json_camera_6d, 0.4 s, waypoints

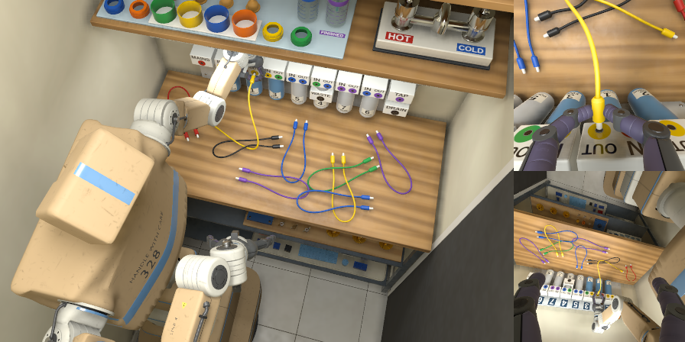R -38 161 1130, 6 -6 100, -100 1 6, 126, tips 0 -74 146, 0 74 147. L -16 -339 1739, 7 39 92, -96 -21 16, 8, tips 0 12 145, 0 -13 146. Base. Camera 1622, -6 -43 -90
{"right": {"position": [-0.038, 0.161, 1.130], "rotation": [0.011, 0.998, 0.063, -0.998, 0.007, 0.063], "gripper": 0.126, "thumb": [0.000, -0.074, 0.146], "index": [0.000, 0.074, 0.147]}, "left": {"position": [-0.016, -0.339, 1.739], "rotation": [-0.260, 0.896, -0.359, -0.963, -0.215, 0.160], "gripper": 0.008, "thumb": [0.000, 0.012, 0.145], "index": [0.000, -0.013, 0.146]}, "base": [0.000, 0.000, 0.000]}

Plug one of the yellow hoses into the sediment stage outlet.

{"right": {"position": [-0.038, 0.160, 1.131], "rotation": [0.011, 0.998, 0.061, -0.998, 0.007, 0.063], "gripper": 0.126, "thumb": [0.000, -0.074, 0.146], "index": [0.000, 0.074, 0.147]}, "left": {"position": [-0.014, -0.348, 1.741], "rotation": [-0.258, 0.900, -0.352, -0.964, -0.213, 0.162], "gripper": 0.000, "thumb": [0.000, -0.025, 0.119], "index": [0.000, 0.038, 0.103]}, "base": [0.000, 0.000, 0.000]}
